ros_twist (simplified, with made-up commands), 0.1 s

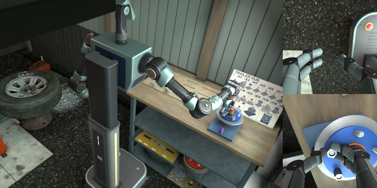R 457 -574 982, 8 -1 -100, 98 -15 8, 9, tips 0 -13 146, 12 10 147, -12 16 146. L 104 331 594, -2 12 -99, -8 -99 -12, 30, tips 0 24 145, 12 -23 147, -12 -23 147. Base. Camera -843 -798 2028, 64 45 -62, 61 -79 6

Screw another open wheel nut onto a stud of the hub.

right_twist: {linear: {x: 0.004, y: 0.007, z: -0.001}, angular: {x: -0.01, y: 0.02, z: -2.01}}
right_gripper: {position: 0.000}
right_thumb: {thumb_x: 0.000, thumb_y: 0.000, thumb_z: 0.000}
right_index: {index_x: 0.000, index_y: 0.000, index_z: 0.000}
right_middle: {middle_x: 0.000, middle_y: 0.000, middle_z: 0.000}
left_twist: {linear: {x: 0.000, y: 0.000, z: 0.000}, angular: {x: 0.00, y: 0.00, z: 0.00}}
left_gripper: {position: 0.030}
left_thumb: {thumb_x: 0.000, thumb_y: 0.000, thumb_z: 0.000}
left_index: {index_x: 0.000, index_y: 0.000, index_z: 0.000}
left_middle: {middle_x: 0.000, middle_y: 0.000, middle_z: 0.000}
cmd_vel: {linear: {x: 0.000, y: 0.000}, angular: {z: 0.00}}
